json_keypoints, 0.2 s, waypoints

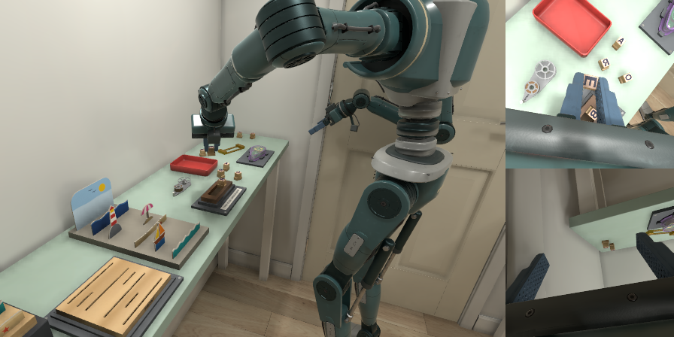R 389 -142 100, 72 18 -67, -29 96 -4, 110. L 401 402 133, 48 -33 -81, -55 -83 1, 17. Base. Camera -246 915 438, 62 -67 -41, -71 -70 5
{"right": {"points": [303.6, -164.2, 181.4, 408.1, -204.5, 103.4, 370.8, -80.1, 97.6]}, "left": {"points": [342.8, 441.1, 230.9, 390.5, 386.7, 133.4, 410.9, 417.3, 133.2]}, "base": [0.0, 0.0, 0.000]}

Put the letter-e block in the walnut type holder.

{"left": {"points": [329.3, 463.5, 221.9, 370.1, 405.8, 124.4, 384.5, 419.7, 124.3]}}
